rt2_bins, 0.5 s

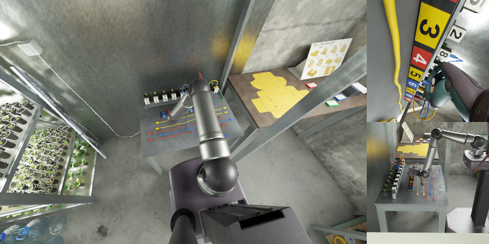R 629 -74 55, 9 -94 -32, 100 9 0, 0, tips 18 36 106, 18 57 108, 6 46 62, -10 44 55, -23 42 50. Base. Head -12 58. Camera 10 139 855, 52 -11 -85, -21 -98 0

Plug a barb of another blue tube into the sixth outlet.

0 125 127 119 127 126 128 255 128 129 127 128 128 128 128 128 128 128 128 128 128 128 128 128 128 128 128 128
